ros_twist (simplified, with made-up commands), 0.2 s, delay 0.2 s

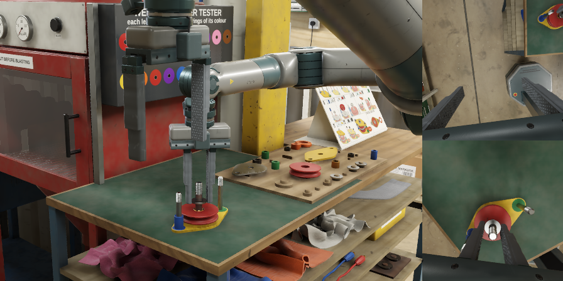R 591 102 60, 0 0 -100, -70 -71 0, 35. L 409 419 282, 0 0 -100, 0 -100 0, 128. Base. Camera -68 985 474, 56 -79 -25, -81 -58 2

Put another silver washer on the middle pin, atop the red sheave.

right_twist: {linear: {x: 0.000, y: 0.000, z: 0.000}, angular: {x: 0.00, y: 0.00, z: 0.00}}
right_gripper: {position: 0.046}
left_twist: {linear: {x: 0.000, y: 0.000, z: 0.000}, angular: {x: 0.00, y: 0.00, z: 0.00}}
left_gripper: {position: 0.128}
cmd_vel: {linear: {x: 0.000, y: 0.000}, angular: {z: 0.00}}
